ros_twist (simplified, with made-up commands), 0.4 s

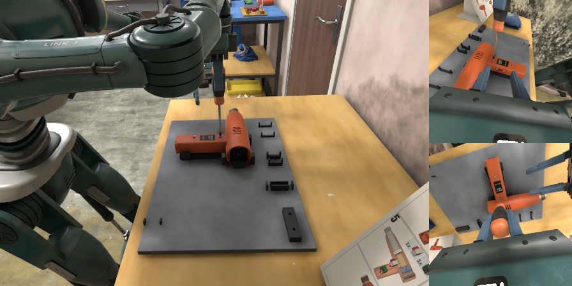R 424 71 223, 1 -1 -100, 2 100 -1, 28. L 388 169 132, 11 -89 -45, -99 -11 -1, 44. Base. Camera 419 -579 497, -2 82 -57, 100 -1 -4

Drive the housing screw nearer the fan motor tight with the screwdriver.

right_twist: {linear: {x: -0.001, y: -0.002, z: 0.000}, angular: {x: 0.00, y: -0.01, z: -2.05}}
right_gripper: {position: 0.018}
left_twist: {linear: {x: 0.000, y: 0.000, z: 0.000}, angular: {x: 0.00, y: 0.00, z: 0.00}}
left_gripper: {position: 0.044}
cmd_vel: {linear: {x: 0.000, y: 0.000}, angular: {z: 0.000}}
